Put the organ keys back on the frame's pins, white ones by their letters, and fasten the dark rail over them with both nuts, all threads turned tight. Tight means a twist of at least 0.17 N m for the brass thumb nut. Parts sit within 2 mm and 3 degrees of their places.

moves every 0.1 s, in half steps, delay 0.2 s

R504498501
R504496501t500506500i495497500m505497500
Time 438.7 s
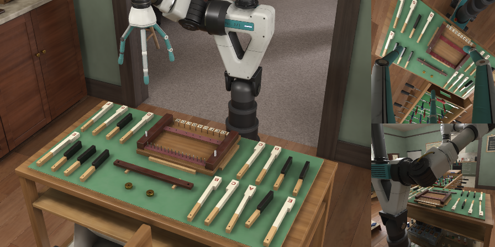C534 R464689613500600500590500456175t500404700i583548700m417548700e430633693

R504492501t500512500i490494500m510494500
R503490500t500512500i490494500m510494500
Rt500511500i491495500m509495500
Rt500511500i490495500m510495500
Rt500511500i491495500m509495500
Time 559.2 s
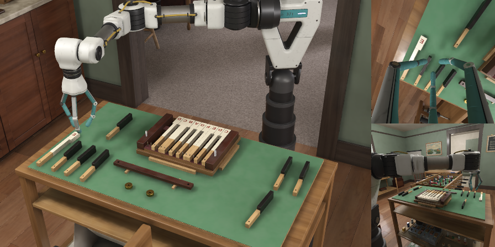C534 R400748618498600502588503453037t500475700i521512699m478512699e448679697

R448560499
R473558502
R492542502
R499524502
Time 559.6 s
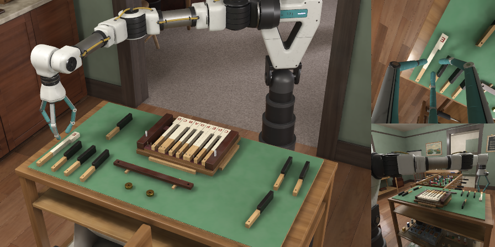C534 R383754616499600502588502453037t500475700i521512699m478512699e450680682

R503510503499500502500
hold
R505500503
hold
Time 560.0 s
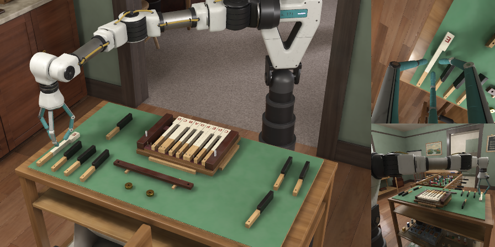C534 R382760616497600501588503453037t500475700i521512699m478512699e450681681

hold
R507516504
R507534504t500501500i499500500m501499500
R507542504t500505499i495497499m505497499
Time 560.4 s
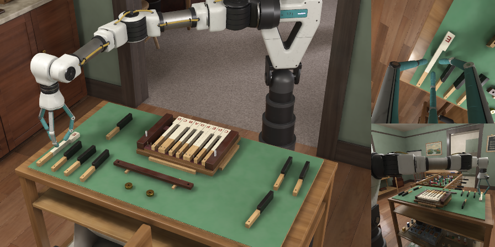C534 R382761616497600501588503453037t500475700i521512699m478512699e450681681

R505536503t500502500i498499500m501499500
R505524503t500504500i497498500m504498500
R505512503t500504501i497498501
R506506505t500504500m504498500
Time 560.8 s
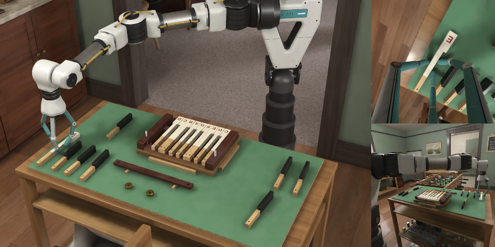C534 R382767616497600501588503453031t500478699i518511699m481511699e450682681

Rt500504499i495497499m505497499
Rt500501500i499500500m501500501
Ri498499500m501500501
Ri497498500m498501500
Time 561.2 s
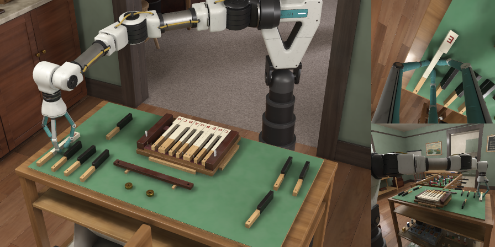C534 R382768616497600501588503453021t500483699i514509699m486508699e450682681

hold
Ri496498500
hold
Rt500504499i497498499m503498499
Rt500510497i491494496m510494497
Rt500515495i484490493m517490494
Rt500515494i485489493m515490494
Rt500517494i490488495m509490496
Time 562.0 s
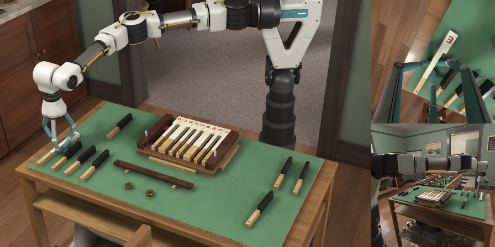C534 R382768616497600501588503453017t500484699i510508698m487508698e451683680

R505496503t500516495i490489495m510491496
Rt500515495
hold
hold
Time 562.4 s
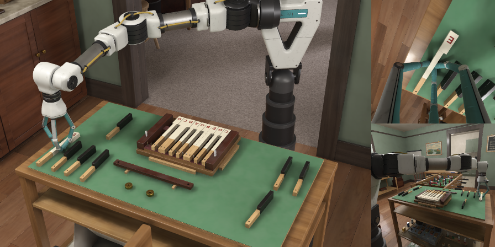C534 R382769616497600501588503453009t500485699i504507697m494507697e451683681

hold
hold
R507494504
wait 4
R505472503
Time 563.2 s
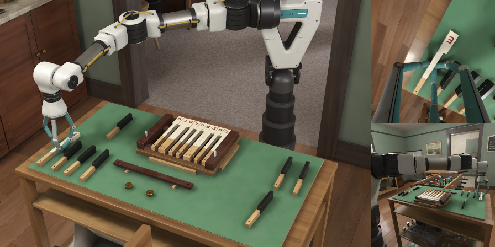C534 R382768616497600501588503453009t500485699i504507697m495507697e450682681

R507448504
R516414504
R530394508
R560394511
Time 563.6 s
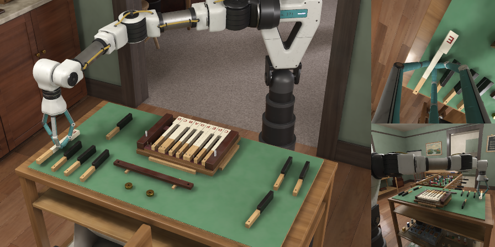C534 R383764616497600501588503453009t500485699i504507697m495507697e450682682

R593408516501498502500
R621438519
R639464522
R649486523500500500500
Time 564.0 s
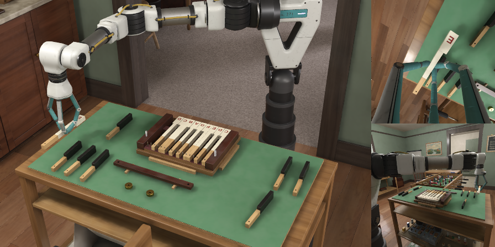C534 R391750617496600501588504453009t500485699i504507697m495507697e449679691

R656494524e500512575
R656498524500500500500e503520564
R658500523
R655500522
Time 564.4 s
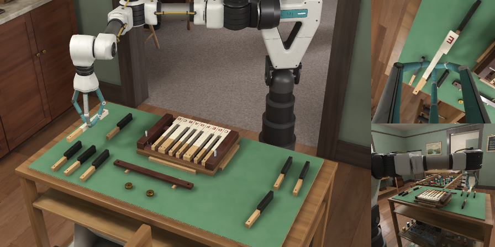C534 R413747620494600501588505453009t500485699i504507697m495507697e448677706

R657500521499500498500
R655498522
R656498524
R653498522500500500500e502500512
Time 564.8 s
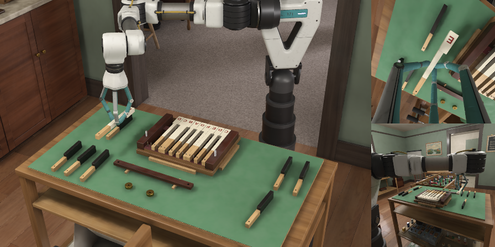C534 R437747623494600501588506453009t500485699i504507697m495507697e449679714

R649500523e501502502
R638502521e498508494
R621506519
R588518515
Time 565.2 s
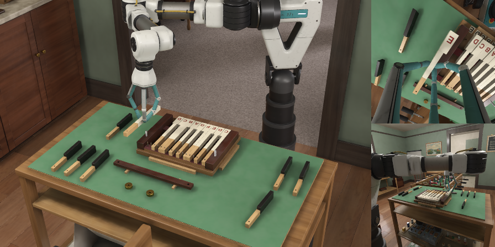C534 R460747626493600500588506453009t500485699i504507697m495507697e450679717

R555530510
R529528506
R513520502
R505510503
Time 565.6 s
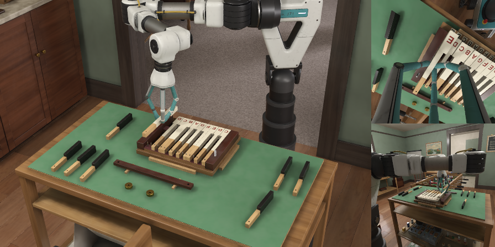C534 R474750628493600500588506453009t500485699i504507697m495507697e449679715

hold
hold
hold
hold
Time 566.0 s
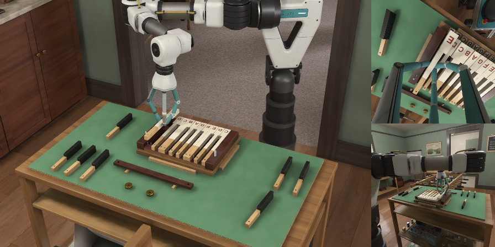C534 R474753628494600501588506453009t500485699i504507697m495507697e449679715

hold
hold
R501498502
R500498500
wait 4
R501500502
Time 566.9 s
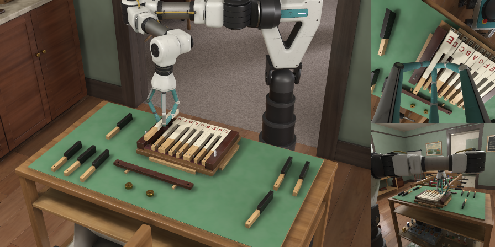C534 R474753628494600501588506453009t500485699i504507697m495507697e449679715

R501504502499500502500
R501508502
R501510502
R501512502
R501514502
R501512502
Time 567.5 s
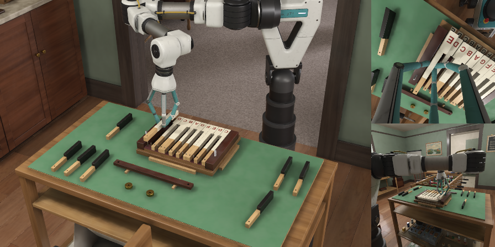C534 R474754628493600500588506453009t500485699i504507697m495507697e449679715

R502508501
R502504501
hold
hold
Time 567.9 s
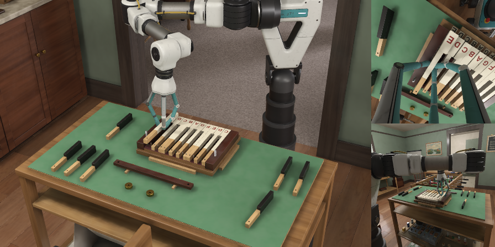C534 R473756628493600500588507453009t500485699i504507697m495507697e449679715

Rt500512496i492492496m507493496
Rt500504499i497497499m502498499
Rt500499500i501500500m499500500
Rt500498500i501500500m499500500
Rt500498500i502500500m499500500
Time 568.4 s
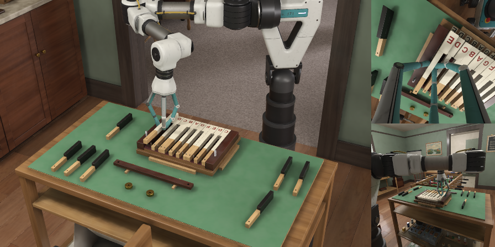C534 R473756628492600500588507453010t500485699i504508697m494508697e449679715

R501498504t500497500i502500500m498500500
Rt500495500i507502500m494502500
Rt500493501i511503501m491502501
Rt500494501i509502502m492502502
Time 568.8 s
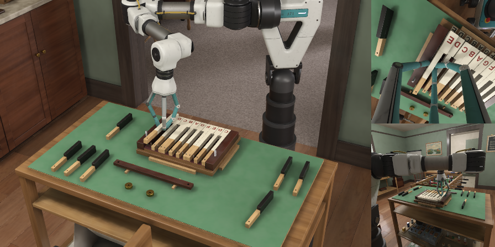C534 R474757628492600500588507453014t500483698i506509697m493509697e449679715

Rt500495502i506501502m495501502
Rt500496501i503500501m497500501
Rt500497501
R501498502
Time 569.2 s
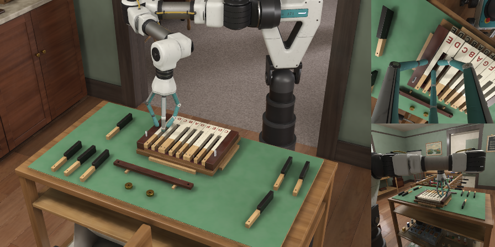C534 R474756628493600500588507453031t500476699i517511699m483511699e449679715

R501496502
R501494502
R502486501t500499500
R502478501t500501500
R502474501t500504499
R502474501
R502478501t500503500
